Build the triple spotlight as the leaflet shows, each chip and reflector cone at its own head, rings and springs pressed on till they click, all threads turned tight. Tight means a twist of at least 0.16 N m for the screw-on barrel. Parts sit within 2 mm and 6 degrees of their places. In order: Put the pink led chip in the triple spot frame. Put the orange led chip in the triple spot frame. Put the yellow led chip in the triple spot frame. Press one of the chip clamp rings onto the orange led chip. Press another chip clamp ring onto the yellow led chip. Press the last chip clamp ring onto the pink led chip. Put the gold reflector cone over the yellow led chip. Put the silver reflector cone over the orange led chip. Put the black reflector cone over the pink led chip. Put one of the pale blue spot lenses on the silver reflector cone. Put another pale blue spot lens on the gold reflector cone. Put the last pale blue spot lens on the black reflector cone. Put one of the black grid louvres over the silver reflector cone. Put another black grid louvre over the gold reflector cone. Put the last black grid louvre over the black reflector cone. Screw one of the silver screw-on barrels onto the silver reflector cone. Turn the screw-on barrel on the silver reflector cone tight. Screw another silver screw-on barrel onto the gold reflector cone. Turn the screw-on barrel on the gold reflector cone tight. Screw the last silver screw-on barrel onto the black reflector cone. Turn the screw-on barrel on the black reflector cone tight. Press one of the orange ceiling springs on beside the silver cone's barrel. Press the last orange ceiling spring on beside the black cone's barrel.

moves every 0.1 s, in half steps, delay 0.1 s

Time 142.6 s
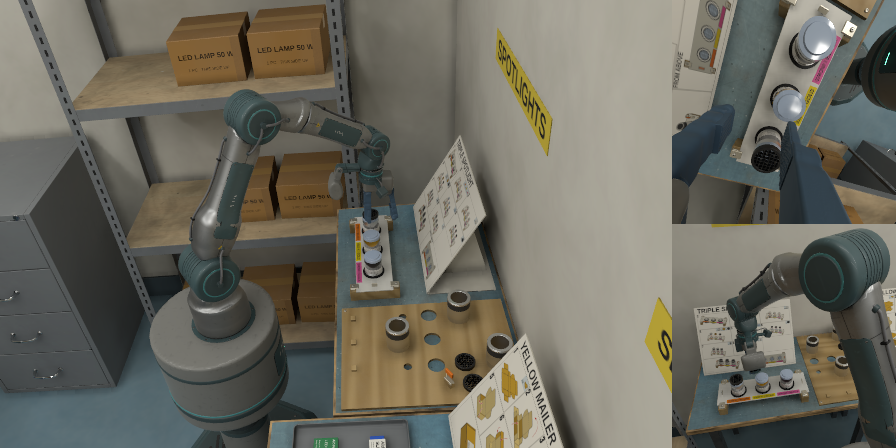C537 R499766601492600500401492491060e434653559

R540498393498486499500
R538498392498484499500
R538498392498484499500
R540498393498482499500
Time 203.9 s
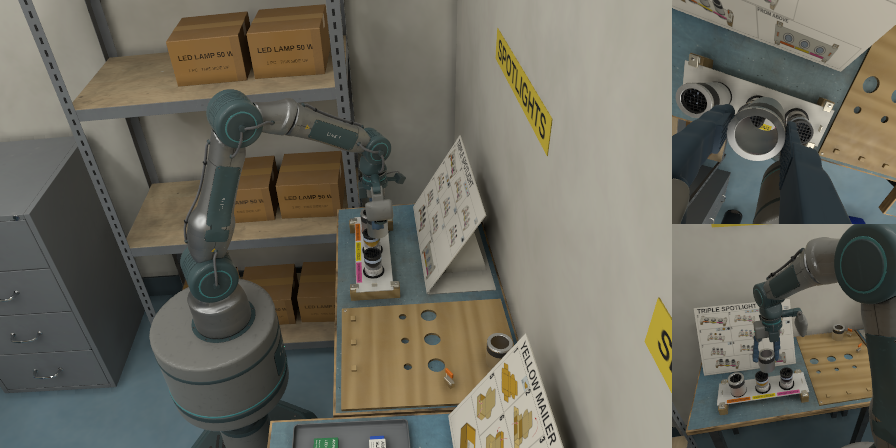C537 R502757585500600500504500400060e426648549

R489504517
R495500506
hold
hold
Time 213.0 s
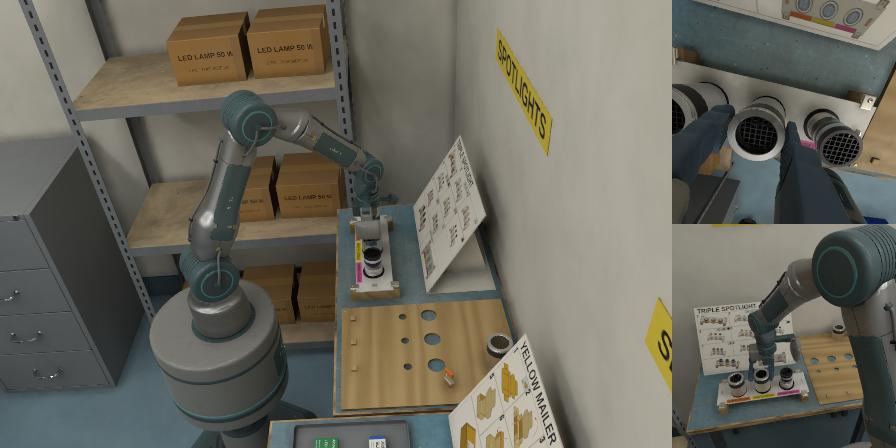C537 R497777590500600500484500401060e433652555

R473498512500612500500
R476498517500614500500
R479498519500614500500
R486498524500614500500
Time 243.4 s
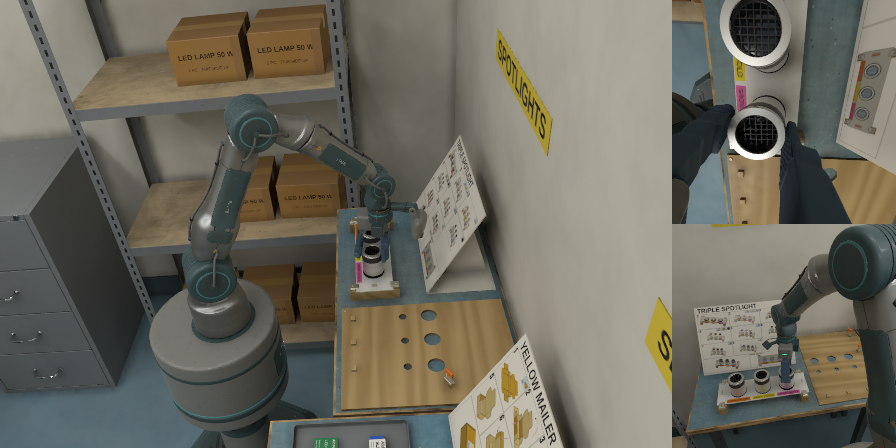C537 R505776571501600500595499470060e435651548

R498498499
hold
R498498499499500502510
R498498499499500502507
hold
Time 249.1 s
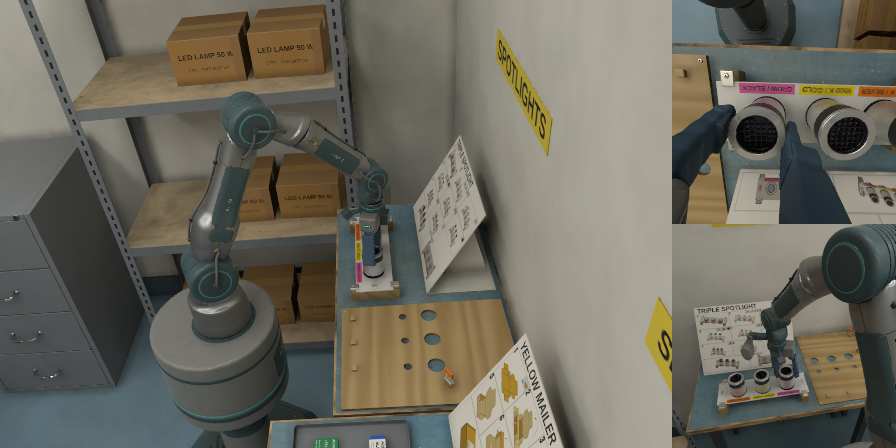C537 R500777580499600501537500593059e434651551

R518498478496612499500
R513498474496614499500
R508498471494614501500
R501498470496610502500
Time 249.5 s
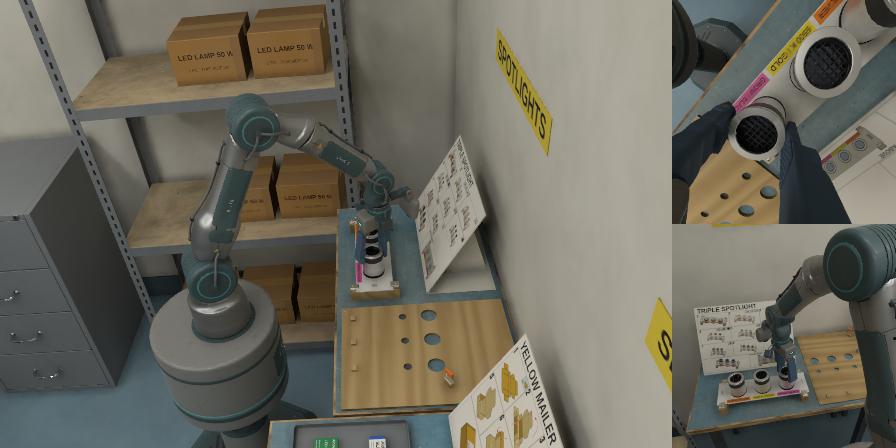C537 R505777576500600501593499536059e436652550

R497498475496592502500
R495498481496570502500
R496498489497540503500
hold
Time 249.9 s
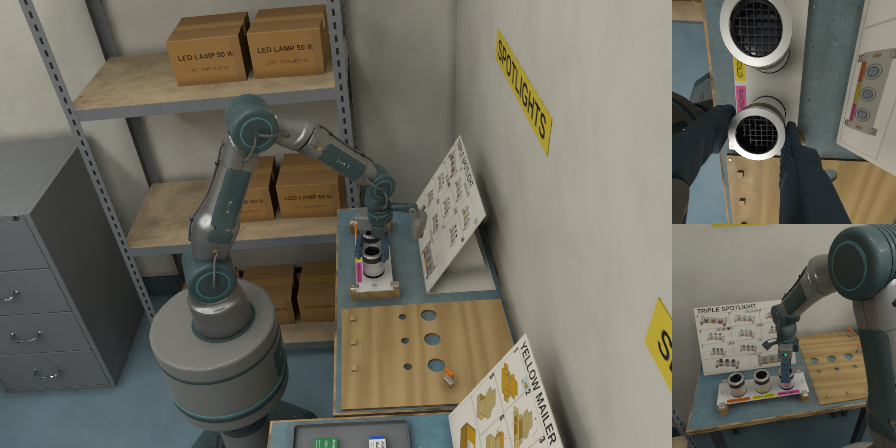C537 R505777571501600500595499470059e435651548

hold
hold
R498498499499498502510
R498498499500498503508
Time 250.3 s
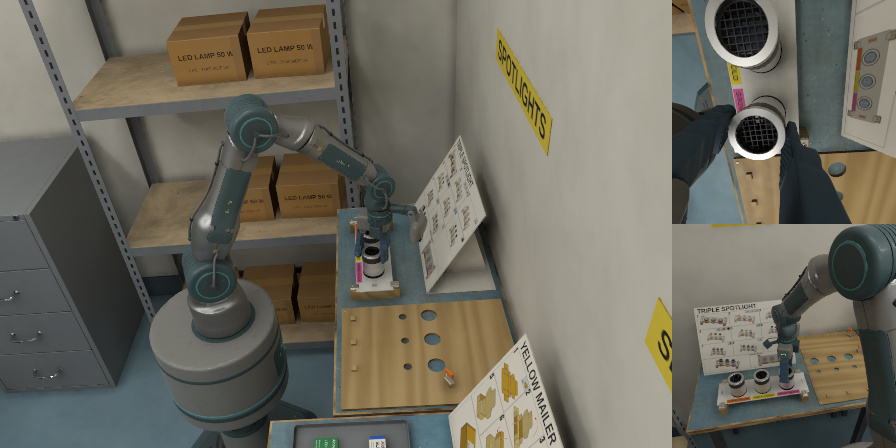C537 R505777571500600499593499463059e435651548

hold
R498498499500500500500
R500498503500486500500
R504496508500462500500
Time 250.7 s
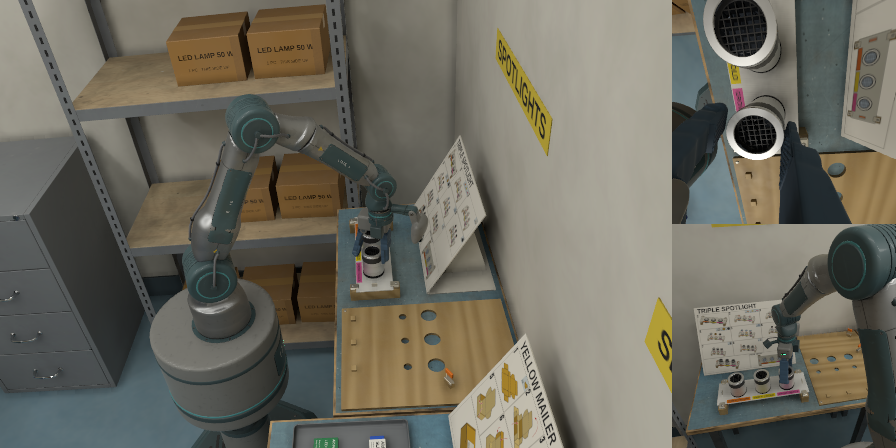C537 R505777571500600499593500464067e436651548

R505498517500434500500
R501498524500408500500
R496498527502392501500
R490496528503386500500
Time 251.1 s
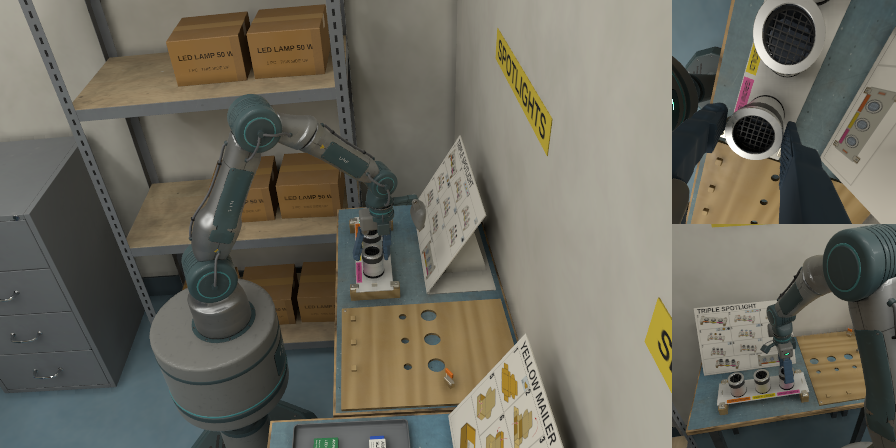C537 R506777575500600499599500516067e437652550

R482496526503386500500
R477496522502386501500
R473498517502386501500
R470498512502386501500
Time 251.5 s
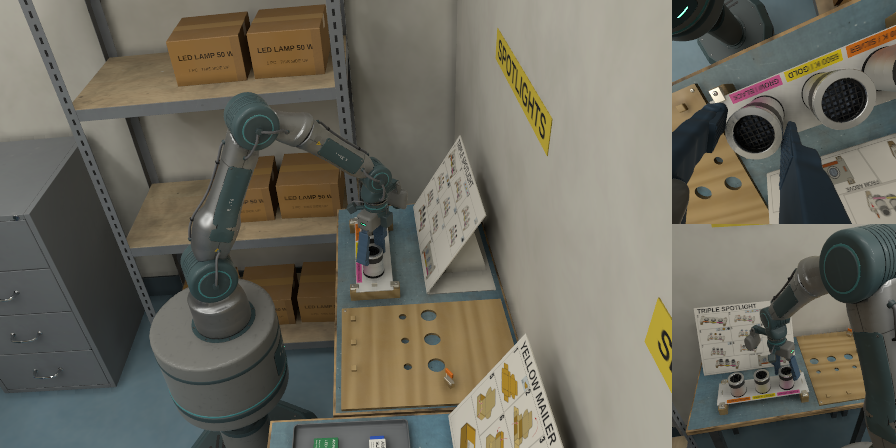C537 R502777581500600499555501584067e435652552

R468498505502386501500
R467496499503386500500
R468498492502386501500
R468498485502386501500
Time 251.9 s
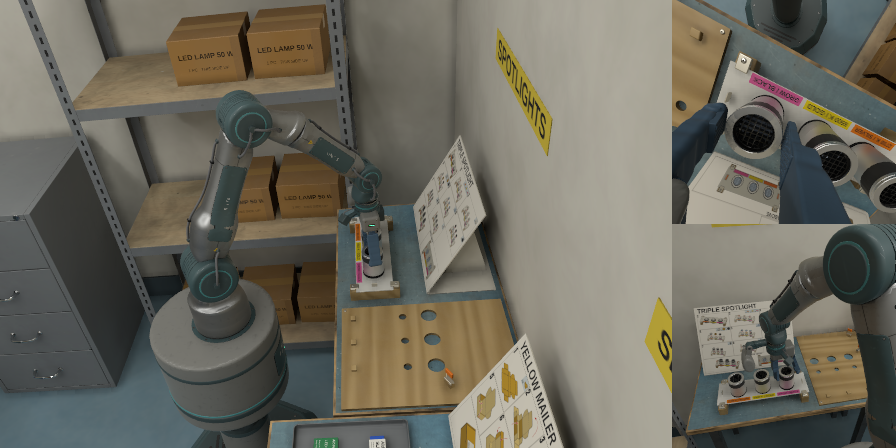C537 R496777582501600500475500597067e431650551

R472498480502386501500
R476496476502388501500
R481496472500388500500
R488498470500386500500
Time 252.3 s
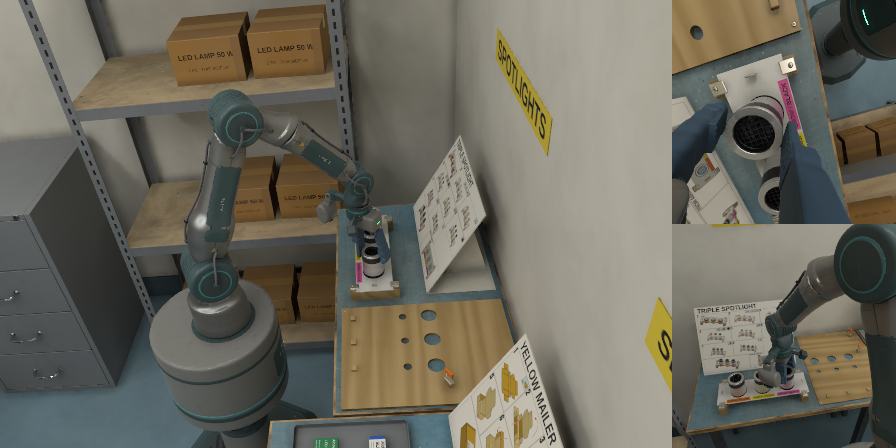C537 R491777578500600501412500548067e427648549

R494498469500386500500
R499498469500386500500
R505498468500386500500
R512498469500386500500
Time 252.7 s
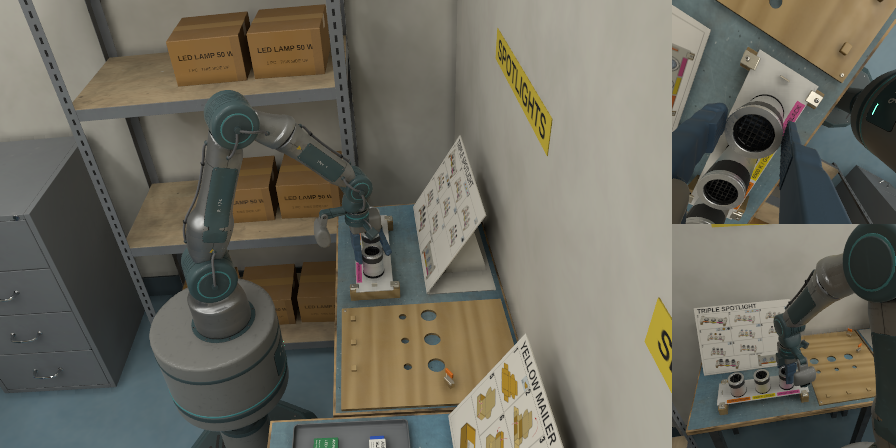C537 R490777571500600501405500468067e426647546

R518498474500386500500
R523498480500386500500
R523498488500396500500
R519498495498416499500
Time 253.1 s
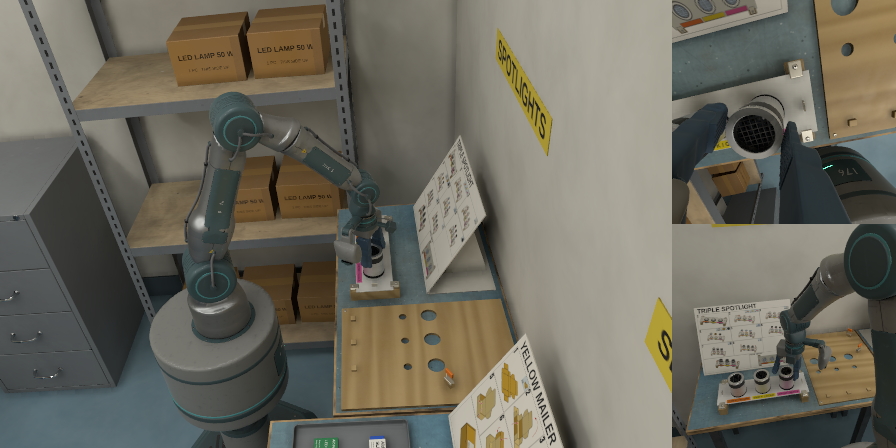C537 R494777567499600501459500409067e428648545

R513496500498446499487
R504496501500476500500
R501498498501494498500
hold
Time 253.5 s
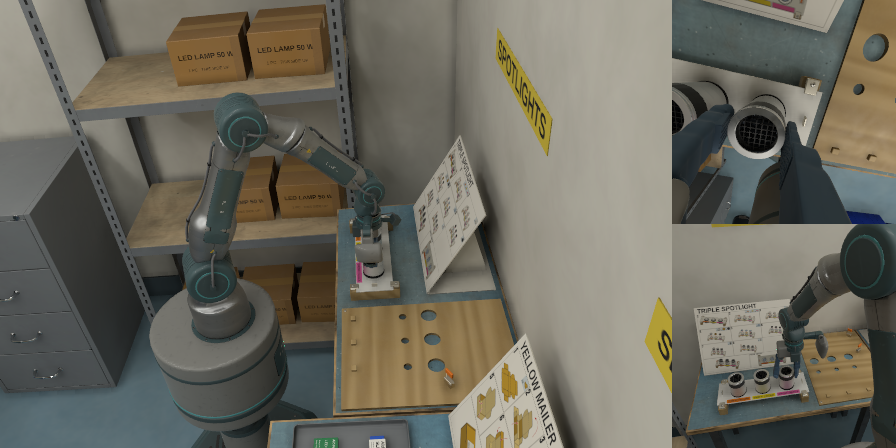C537 R497777566499600500491500400060e430649545

R496498499501514498500
R489498501500540500500
R483498505500568500500
R478498508500594500500
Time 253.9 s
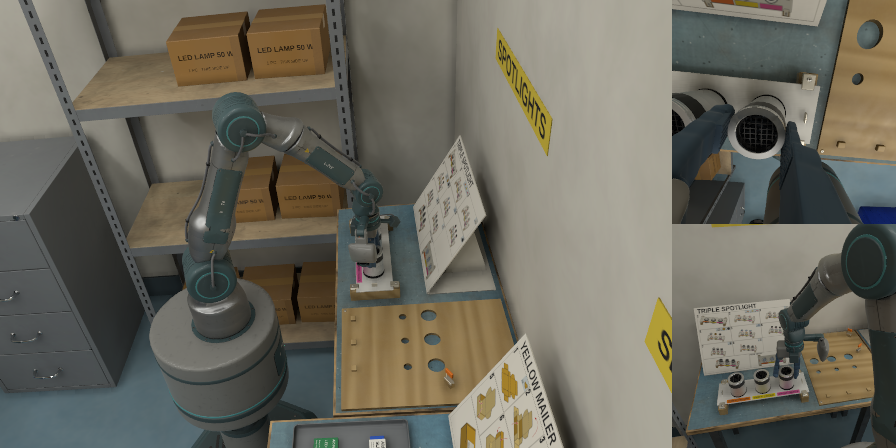C537 R496777567500600500473500404060e429648545

R476498514500608500500
R479498519500614500500
R484498523500616500500
R488498524502614501500
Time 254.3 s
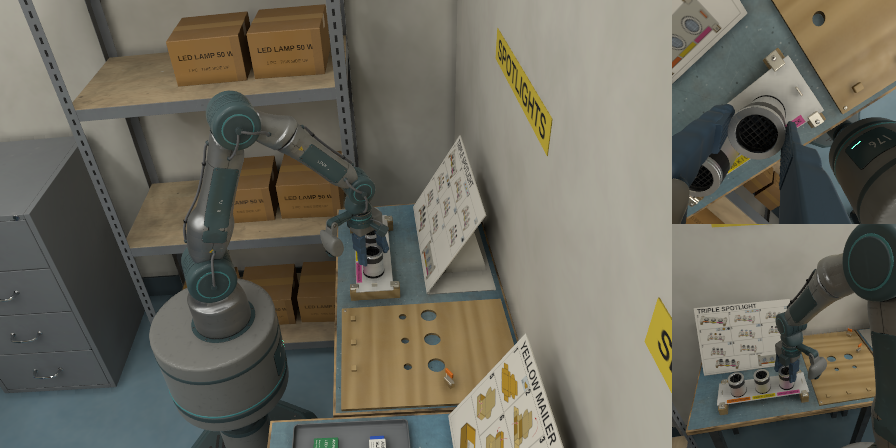C537 R491777570501600500413500450060e427647546

R494498526502614501500
R499498527503614500500
R506498525503614500500
R510498523501614498500
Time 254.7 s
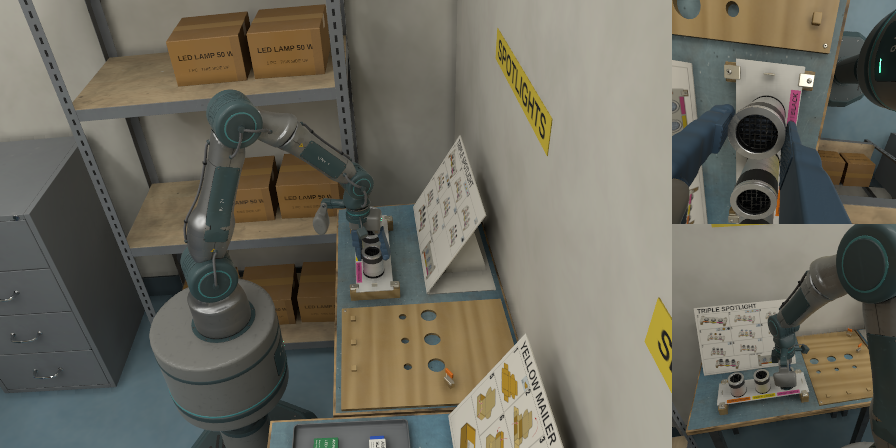C537 R491777576500600500405500530060e427648548

R515498520501614498500
R520498516501614498500
R524498512500614497500
R525498507500614497500
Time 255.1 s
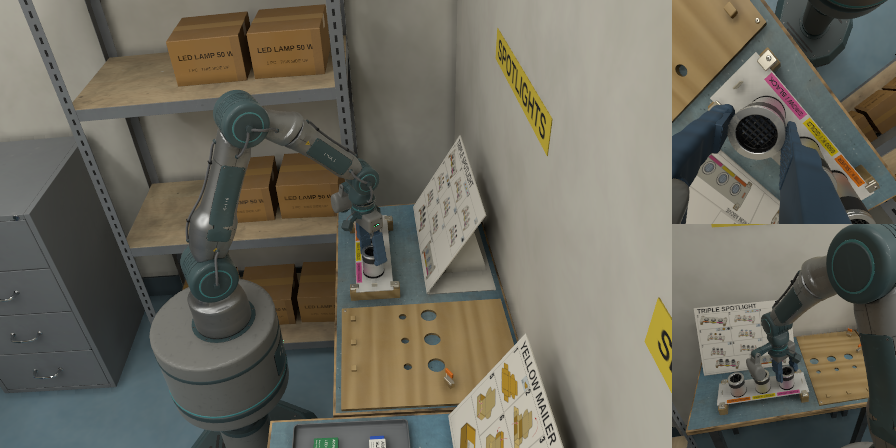C537 R495777580500600500457500590060e430649551

R526498500500614497500
R525498494498614496500
R524498489497614497500
R523498485497614497500
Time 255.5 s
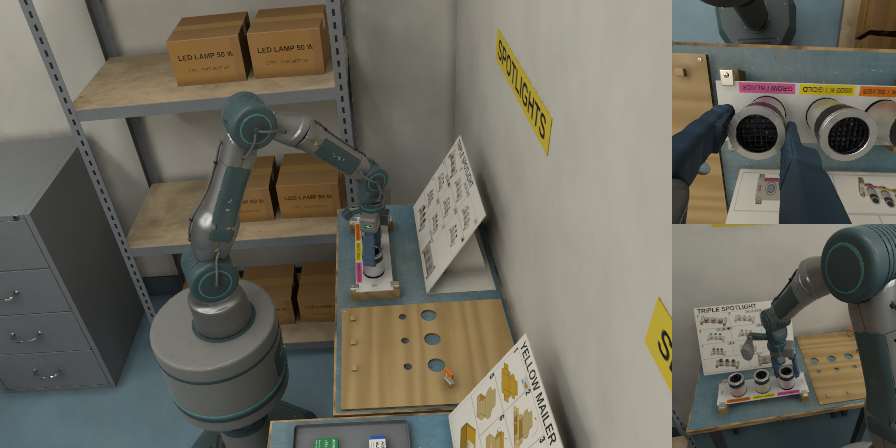C537 R501777580500600500537500593060e434651551

R519498479497614497500
R514498476496614499500
R508498473497614500500
R503498471497614500500
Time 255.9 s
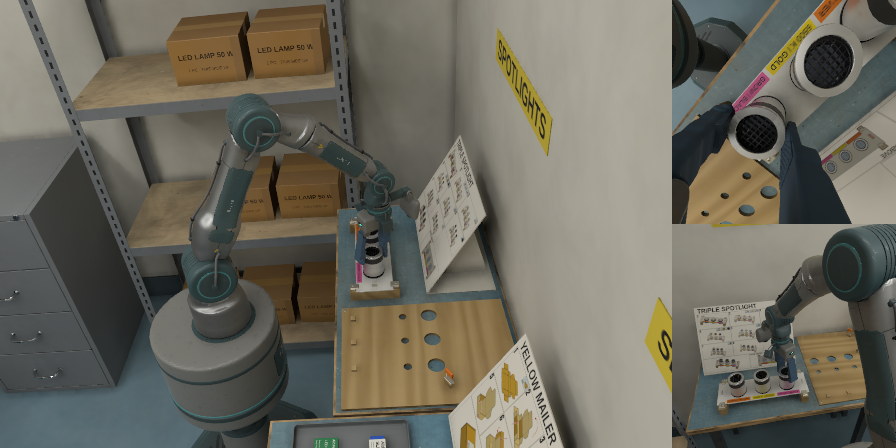C537 R505777576500600501593500536060e436652550

R498498473497602500500
R496498479496582502500
R494498488496554502500
R497496495497526500500
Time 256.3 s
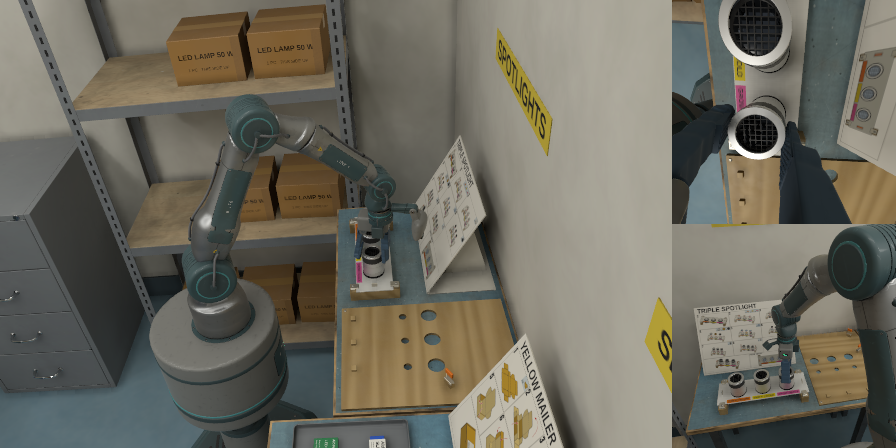C537 R505777571500600500595500470060e436651548

hold
hold
R499496502500500500510
R499496502500500500507
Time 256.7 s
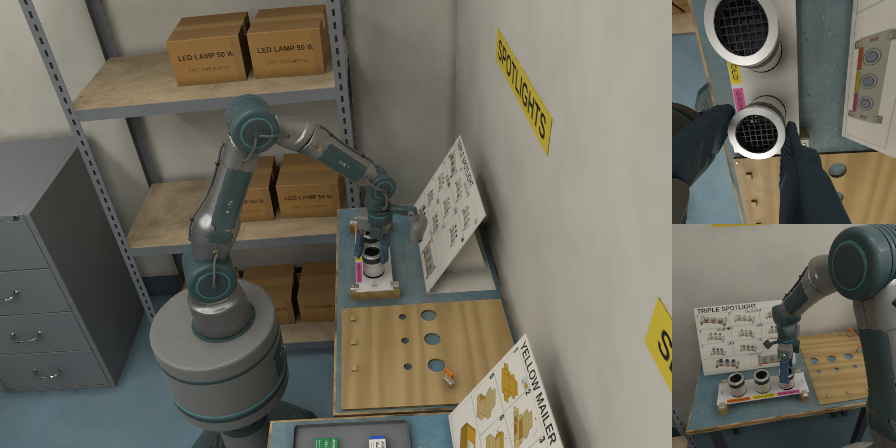C537 R504777571500600500593500463060e436651548

hold
hold
R498498499500494500500
R502498504500474500500
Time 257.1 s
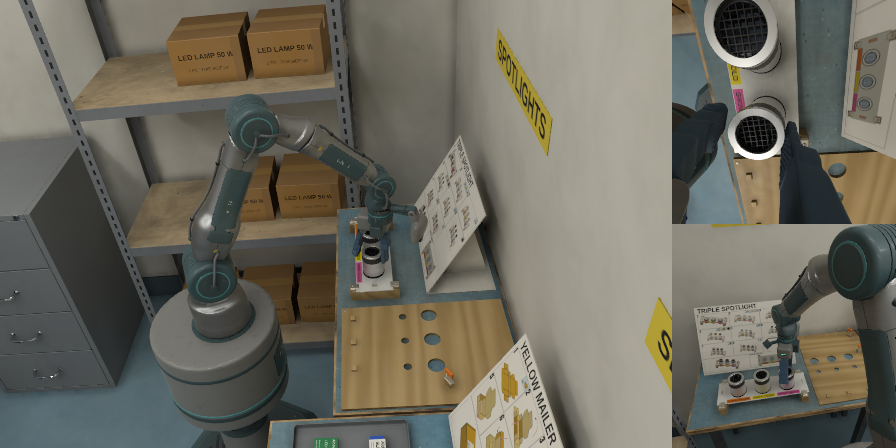C537 R505777571500600500593500464067e436651548

R506498512500448500500
R504498521500418500500
R499498527500398500500
R493498528502388501500
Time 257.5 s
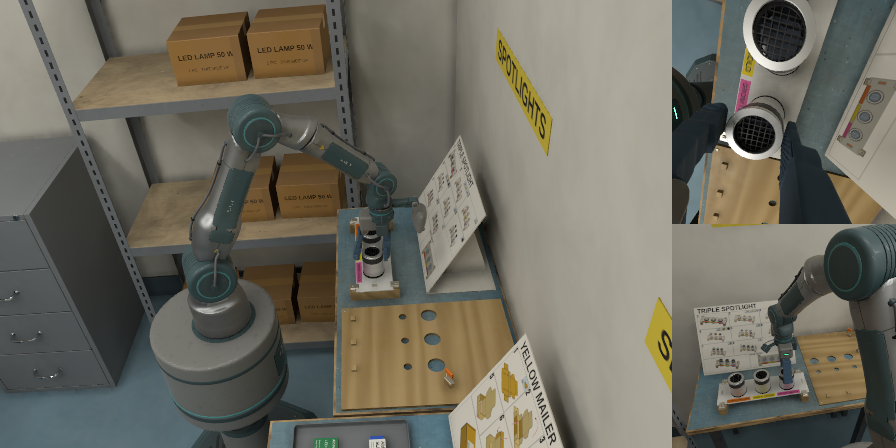C537 R506777574500600499600500507067e437652549

R486498527502386501500
R481498523502386501500
R474496520503386500500
R470496515503386500500
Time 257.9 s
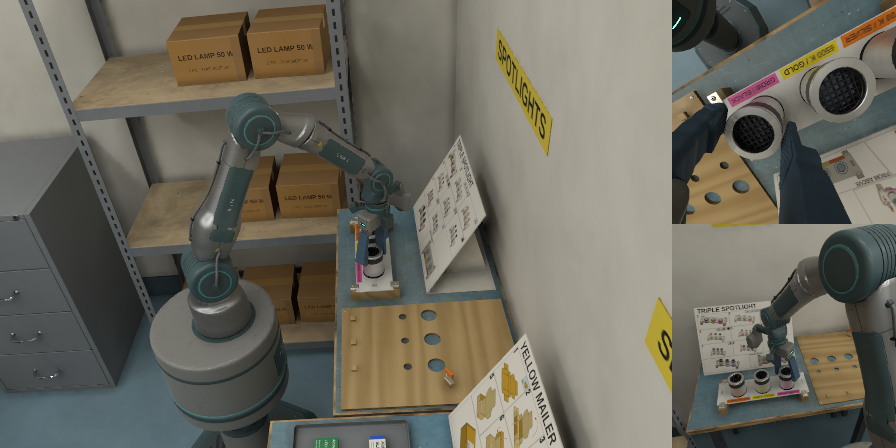C537 R503777580500600499563501578067e436652552

R470498509502388501500
R469498503502388501500
R468498495502386501500
R466496488502386501500
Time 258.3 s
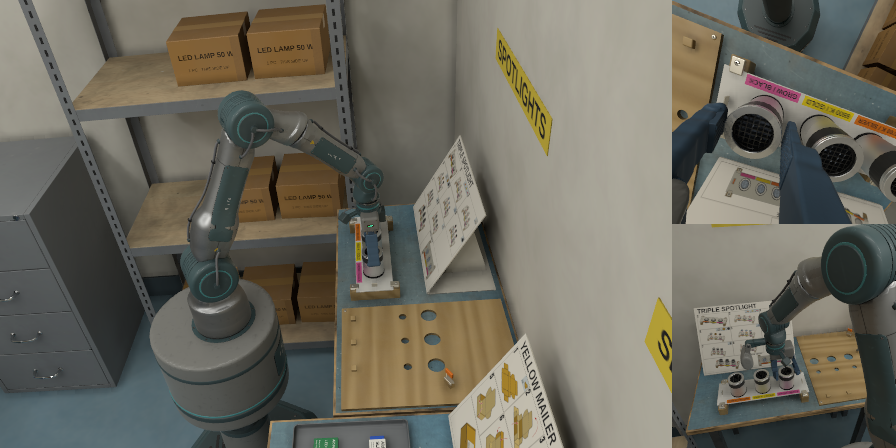C537 R497777582501600500486500599067e432650552

R470498483502386501500
R475498480500386500500
R478498472500386500500
R484496469500386500500
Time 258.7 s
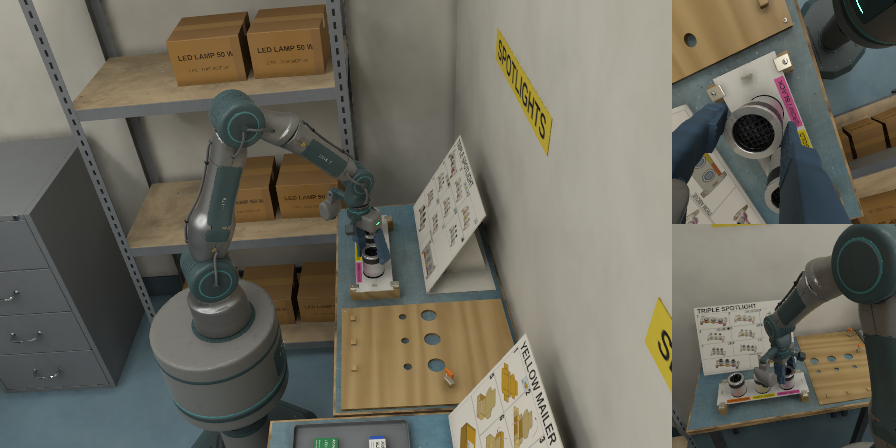C537 R491777579501600500417501556067e428648550

R491496467502386501500
R497498469499386502500
R503498467500386500500
R509498469500386500500
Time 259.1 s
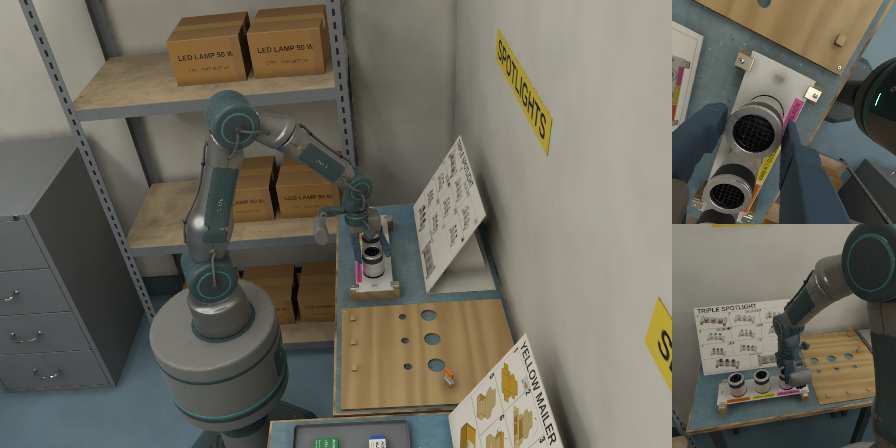C537 R490777572500600501403500478067e426647547

R515498471500386500500
R520498478500386500500
R524498483500390500500
R520498491500408500500
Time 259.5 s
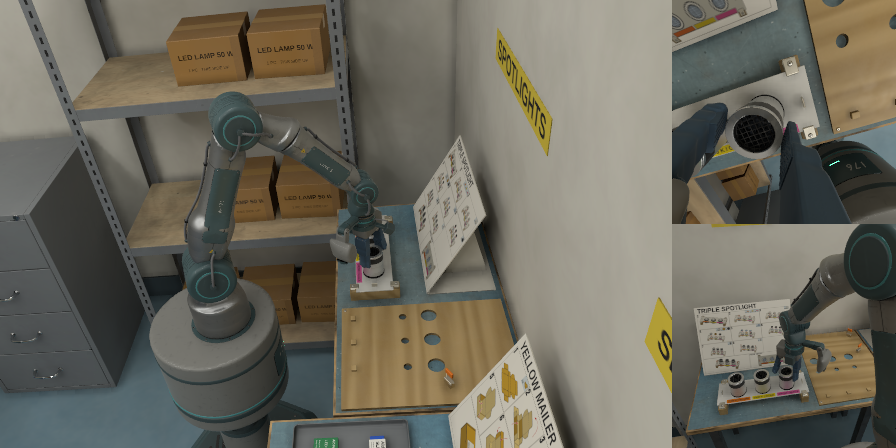C537 R494777567499600501450500413067e428648545

R517498498498430499460
R510498500500460497460
R503498500501486498460
hold
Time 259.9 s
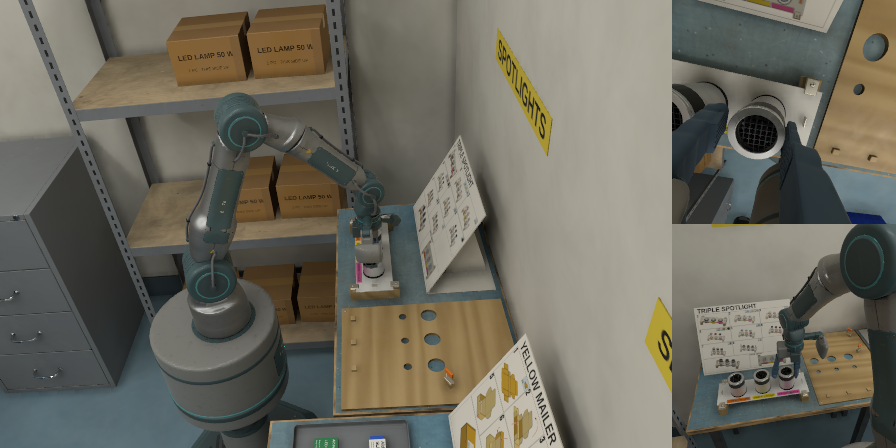C537 R497777566499600500491500400060e430649545

R497498500500500500490
R498498499500500500490
R496498499500506500490
R492498501500528500500
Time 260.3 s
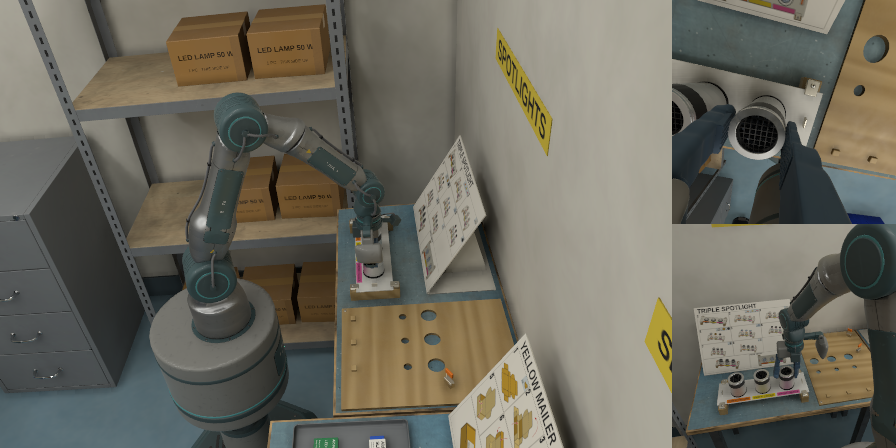C537 R497777566500600500491500400059e430649545

R485498503500554500500
R479498507500584500500
R474498513500606500500
R475498518500616500500
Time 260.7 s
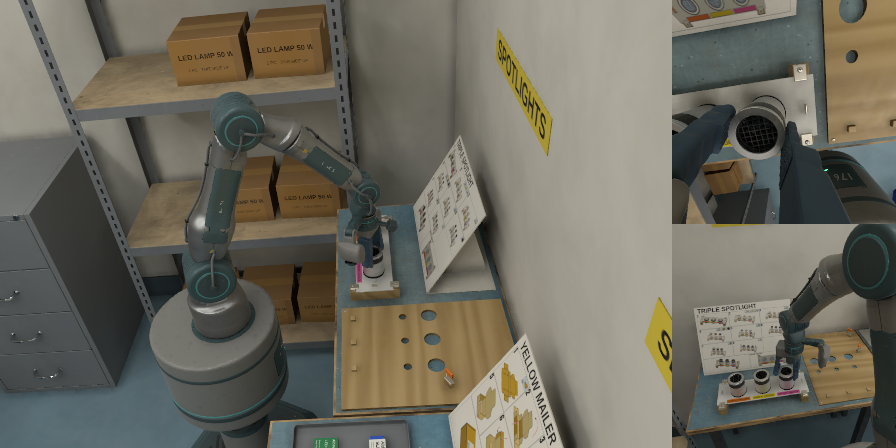C537 R494777568500600501447500415059e429648545

R480496522499618502500
R484498526500618500500
R492498529500620500500
R497496529502620501500
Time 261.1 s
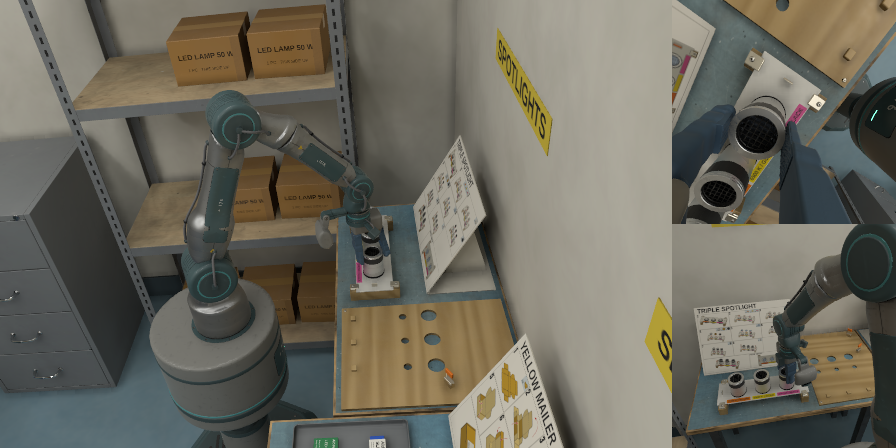C537 R491777573501600500401501484059e426647547

R503496528502618501500
R510498526501618498500
R515498523501620498500
R521498519501620498500
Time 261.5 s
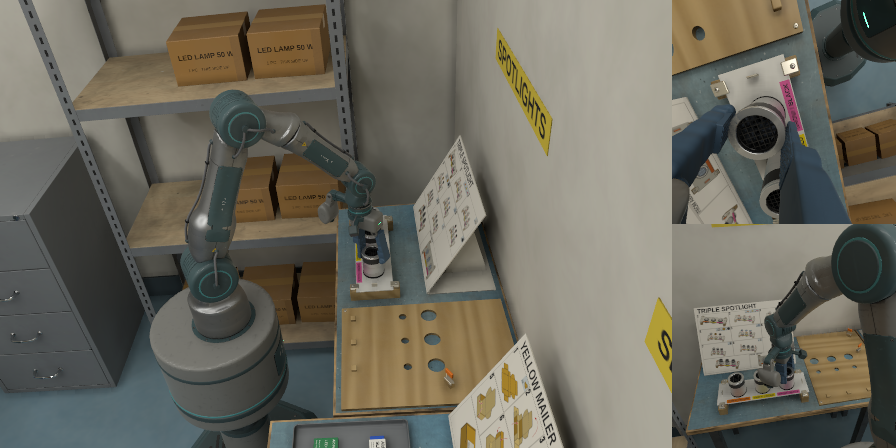C537 R492777579500600500424500565059e428648549

R526498513500620497500
R526498506500618497500
R527498501497618497500
R528498494497620497500
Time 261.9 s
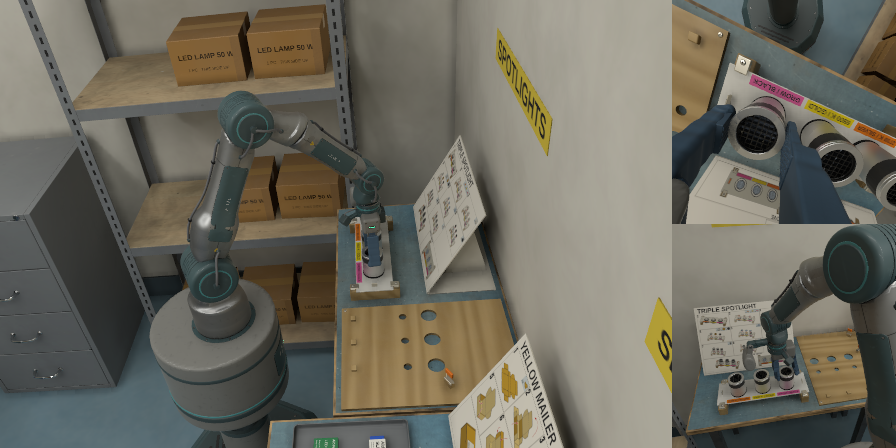C537 R498777581500600501499499600059e432650551

R526498487497620497500
R522498482496620499500
R519498477496620499500
R514498473494620501500
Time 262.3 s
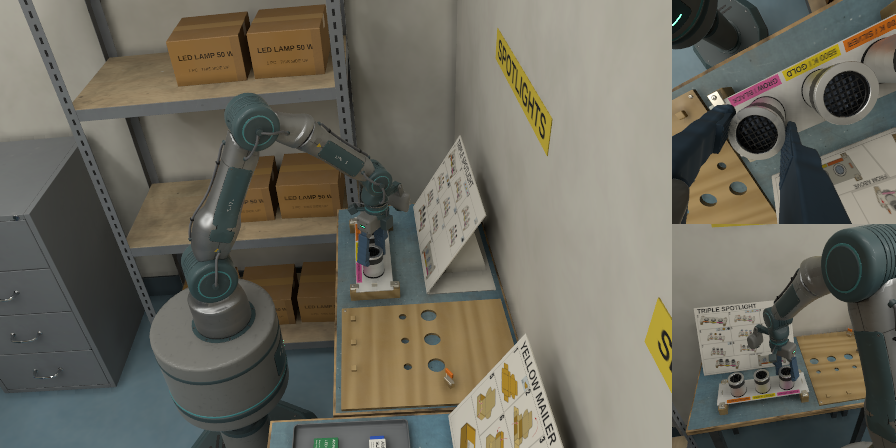C537 R503777578500600501575499566059e435652551

R508498471494618501490
R504498470496602499460
R498500473497582500490
R495502481496564502490
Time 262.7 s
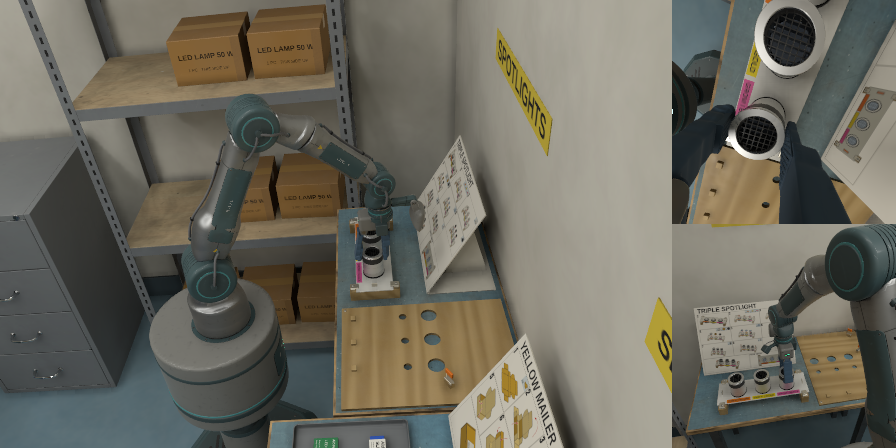C537 R505777574501600501600499498060e436652549

R494502482496552502490
R494502488497538503500
R495502491500524500500
hold
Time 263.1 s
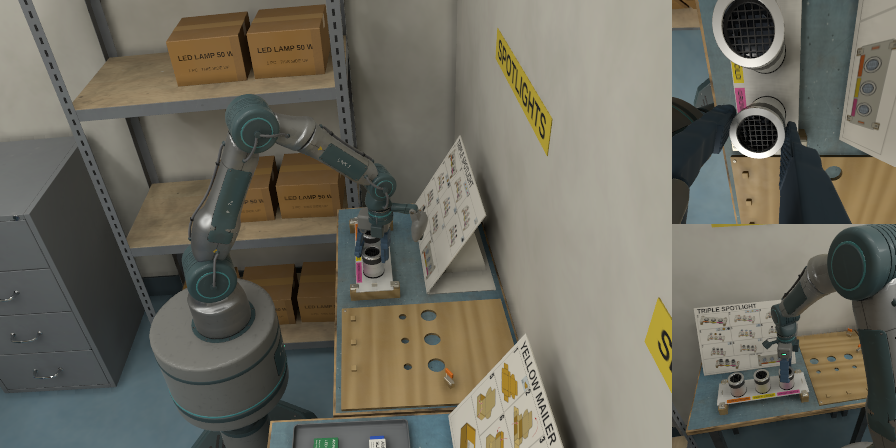C537 R505777571500600500595500468058e436651548

hold
hold
R497504497499506502510
R497504497499506502509
hold
